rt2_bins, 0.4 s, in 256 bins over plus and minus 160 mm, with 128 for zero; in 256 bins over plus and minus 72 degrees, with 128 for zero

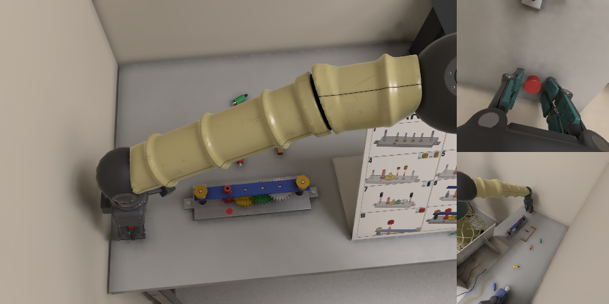R 710 348 25, 5 16 -99, -97 25 0, 44. Camera 392 237 829, 44 -14 -89, -34 -94 -2

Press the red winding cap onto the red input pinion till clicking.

0 127 128 127 128 128 128 219
